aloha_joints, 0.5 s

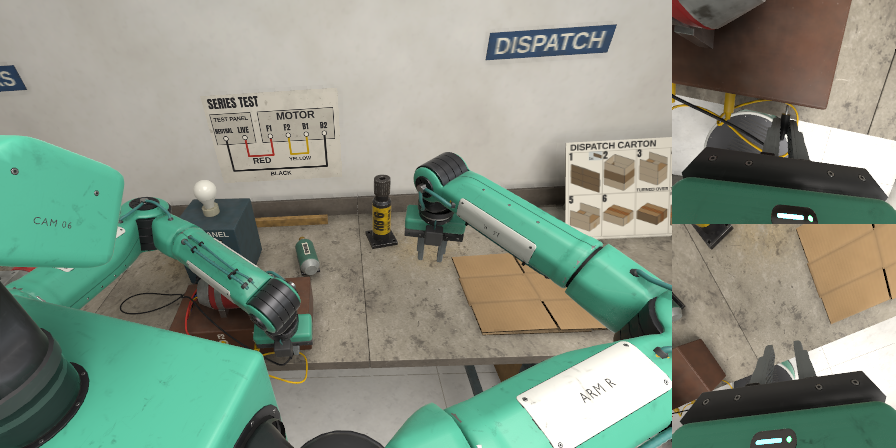R joints 94 56 -84 107 -93 92 -131, 595 -296 220, 17 1 -99, 3 -100 0, 28. L joints 84 11 -100 121 67 -93 130, 402 -26 60, 24 9 -97, 32 -95 -1, 11. Torso joints 555. Base. Camera -12 -292 720, 78 26 -57, 28 -96 -6
[1.461, 0.191, -1.746, 2.114, 1.177, -1.631, 2.271, 0.10, 1.634, 0.972, -1.460, 1.860, -1.621, 1.601, -2.283, 0.26, 0.555, 0.000, 0.000, 0.000]

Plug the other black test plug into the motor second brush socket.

[1.458, 0.198, -1.752, 2.115, 1.158, -1.622, 2.268, 0.00, 1.634, 0.972, -1.460, 1.860, -1.621, 1.601, -2.283, 0.26, 0.555, 0.000, 0.000, 0.000]
